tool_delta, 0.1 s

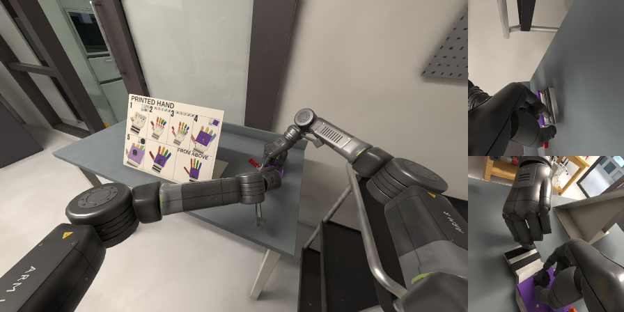R 170 435 472, 0 100 0, -97 0 -25, 18, tips 15 24 124, 15 71 125, 6 43 74, -10 40 66, -21 40 59. L 121 447 408, -16 69 70, -97 1 -23, 5, tips 15 -32 125, 15 -61 125, 6 -44 74, -10 -40 66, -21 -40 60. Base. Head -14 32. Camera 471, 2 62 78, 100 -3 0

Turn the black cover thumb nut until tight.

R500500500500500500501t500499500i500497500m500500500r500500500l500500500 L503501503499501500501t501500500i500499500m500500500r500500500l500500500 B500500500
